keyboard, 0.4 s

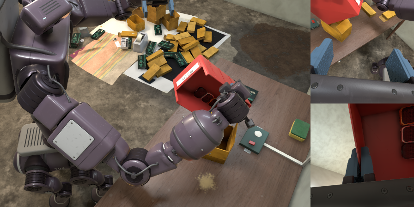R 269 635 580, 29 46 84, -64 74 -19, 3. L 14 534 906, 15 39 -91, -98 -4 -18, 94. Camera 983, 0 77 63, 100 0 0

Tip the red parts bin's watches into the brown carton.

R> d11 f30 s2 i13 e1 j1 x3
